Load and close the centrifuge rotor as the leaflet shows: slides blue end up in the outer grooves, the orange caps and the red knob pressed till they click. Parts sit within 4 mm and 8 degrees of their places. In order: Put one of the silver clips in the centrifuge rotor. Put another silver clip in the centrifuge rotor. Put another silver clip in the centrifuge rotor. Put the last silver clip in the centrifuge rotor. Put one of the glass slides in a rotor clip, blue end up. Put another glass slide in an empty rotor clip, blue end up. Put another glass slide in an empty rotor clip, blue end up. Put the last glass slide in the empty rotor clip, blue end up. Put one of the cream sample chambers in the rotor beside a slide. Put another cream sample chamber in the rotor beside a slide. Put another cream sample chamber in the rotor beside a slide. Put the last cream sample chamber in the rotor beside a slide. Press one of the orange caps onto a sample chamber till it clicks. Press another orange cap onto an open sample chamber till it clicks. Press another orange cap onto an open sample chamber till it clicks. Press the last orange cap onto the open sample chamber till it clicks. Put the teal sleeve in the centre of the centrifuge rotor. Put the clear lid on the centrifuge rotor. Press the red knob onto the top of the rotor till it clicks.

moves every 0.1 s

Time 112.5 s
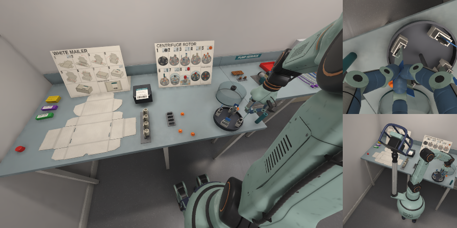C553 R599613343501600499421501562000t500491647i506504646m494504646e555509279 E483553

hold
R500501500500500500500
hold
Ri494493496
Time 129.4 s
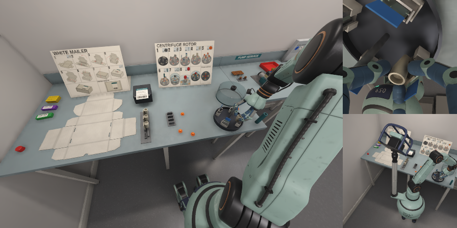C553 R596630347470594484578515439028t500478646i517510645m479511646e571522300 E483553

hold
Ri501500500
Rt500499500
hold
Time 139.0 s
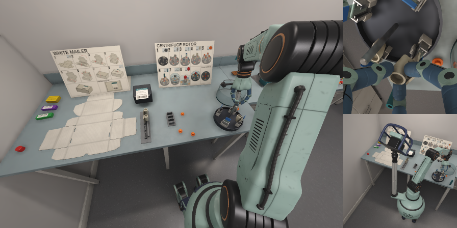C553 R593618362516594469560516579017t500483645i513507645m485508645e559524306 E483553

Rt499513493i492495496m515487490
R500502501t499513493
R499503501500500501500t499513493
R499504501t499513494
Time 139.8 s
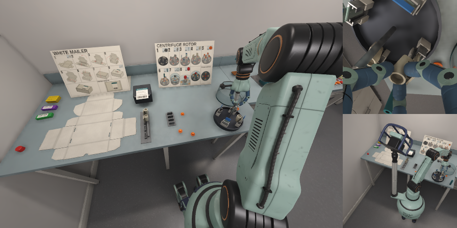C553 R593621363515594469560516579017t500483645i513507645m485508645e560525308 E483553

R500506500
R500506500
R500506500
R500505500
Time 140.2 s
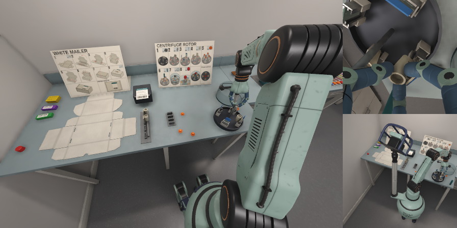C553 R593624363515594469560516579017t500483645i513507645m484508645e560526308 E483553

R500505500t499513494i494496497m514487491
R500506500
R500506500
R500506500t499514493m514486490
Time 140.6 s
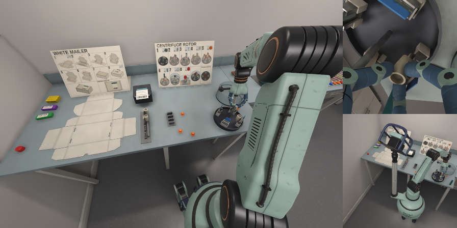C553 R593627363515594469560516579017t500483645i513507645m484508645e560527309 E483553

R500505500
R500505500
R500506500t499513493
R500506500t499513493
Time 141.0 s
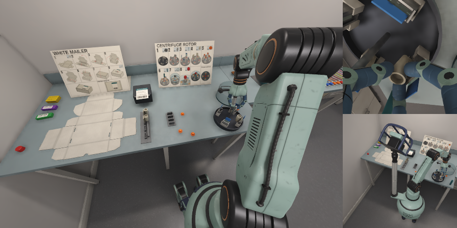C553 R593629363515594469560516579017t500483645i513507645m484508645e560527310 E483553

R500504500t499513493
Rt499513494m514486491
Rt499514493i493495496m515486490
Rt499514493
Rt499512494i494496497m514489491
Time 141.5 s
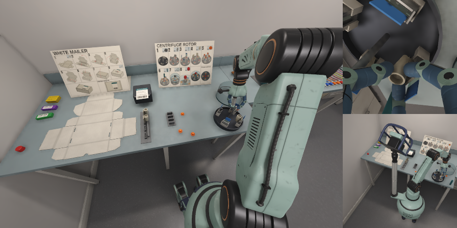C553 R593630363515594469560516579017t500483645i513507645m484507645e560528310 E483553

Rt500505498i498499499m506495497
R500500500t500499500i501500500m499500500
Rt500497500i503502500m498501500
Rt500496500i504502500m496502500
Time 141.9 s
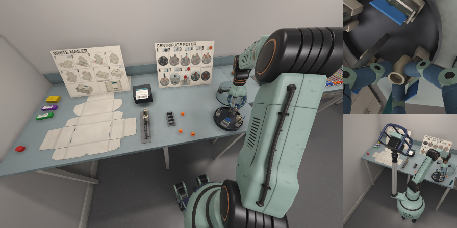C553 R593629363515594469560516579021t500480646i514507645m482508646e560528310 E483553

Ri504502500m497502500
Rt500497500
hold
Rt500498500
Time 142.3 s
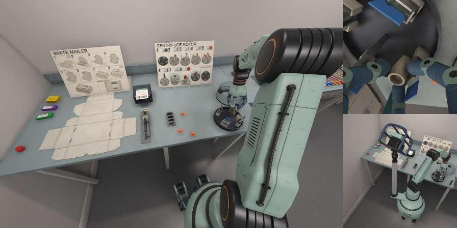C553 R593630363515594469560516578027t500478645i518509645m479510645e560528310 E483553

R500499499
R499499498
Rt500498500
R500499499
hold
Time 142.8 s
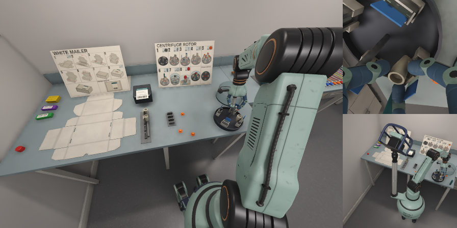C553 R593629362515594469560516578028t500478645i518509645m479510646e560527310 E483553

Rt500498501
hold
R500490499
R500478498
R496464498500498500500
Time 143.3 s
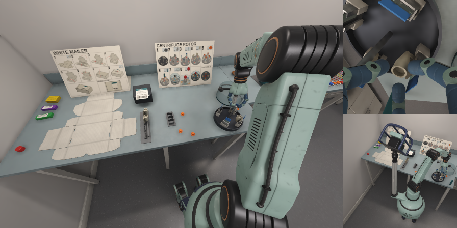C553 R593625362515594469560516578028t500477645i518509645m479510646e560526308 E483553

R489454497500494500500
R471460496500485500500t500500501i502501500
R453475494500476500500i503502501m499502500
R441485493499471499500t500499501i503503502m499502501
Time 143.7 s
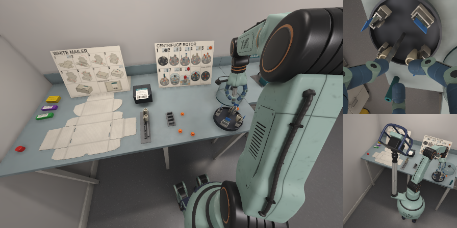C553 R581609361522594473542516590030t500476646i519510645m479510646e552518299 E483553

R440490493499471499500i503502501m499502501
R440493493499470500500i502502501
R440496493499469501500t500499500m499501500
R440498492500470500500
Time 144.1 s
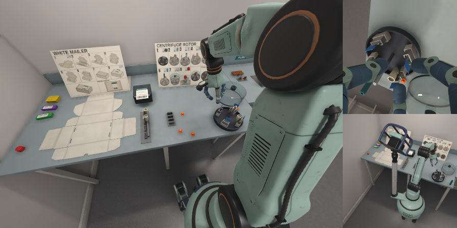C553 R555606358533593485498517599034t500475647i522513646m478512646e543513289 E483553

R440499492500470500500
R440500492499470500500
R441501492499470500500
R440502492500470501500
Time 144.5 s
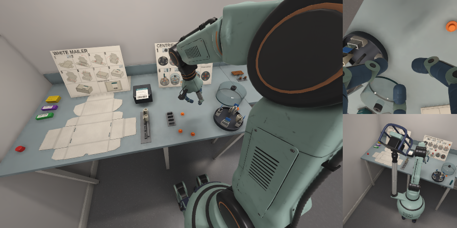C553 R529606355537593501454518587035t500474647i522513647m477513646e537511282 E483553

R441503492500470501500
R441504492500470500500
R441506493500470500500
R442507493500470500500
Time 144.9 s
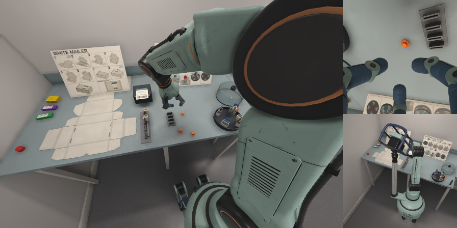C553 R503607352534593517420518557035t500474647i522513647m477513646e531511281 E483553

R442508493500470501500
R443511493500471501500
R445513493500472500500
R450517494500474500500
